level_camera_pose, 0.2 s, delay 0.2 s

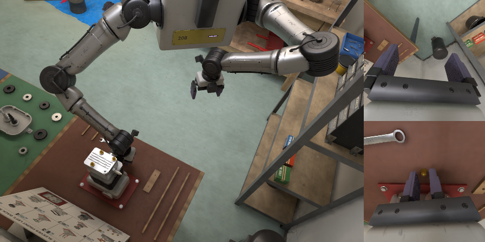R -126 1131 500, 0 100 0, 97 0 -25, 22. L 194 845 685, 0 100 0, 98 0 22, 94. Base. Camera 1164, 10 84 54, 99 -12 0
R469783375500600500597500475022 L549711421500600500598500522094 B500500500

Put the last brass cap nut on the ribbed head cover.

R468787375500600500597500475022 L548711421
